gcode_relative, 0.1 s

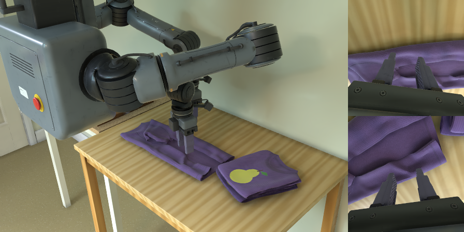R 322 -141 82, 4 0 -100, -27 -96 -1, 41. L 458 -23 89, -3 0 -100, -25 -97 0, 41. Base. Camera -406 -935 777, 57 67 -47, 74 -67 -5

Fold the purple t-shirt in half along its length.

T1 G91 G1 X0.0 Y-2.2 Z-0.4 A-0.2 B-0.1 C2.4 S40.7
T2 G91 G1 X0.5 Y-9.4 Z-1.0 A0.0 B0.0 C2.5 S41.1
